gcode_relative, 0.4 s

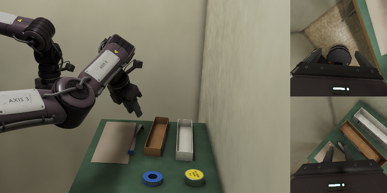R 743 -126 75, 47 -7 -88, -14 -99 1, 34. L 540 54 76, 0 0 -100, 0 -100 0, 110. Camera -47 -818 530, 72 59 -36, 64 -77 1

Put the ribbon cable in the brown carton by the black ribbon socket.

T1 G91 G1 X-0.2 Y-0.2 Z-2.7
T2 G91 G1 X-0.3 Y-0.1 Z-3.4
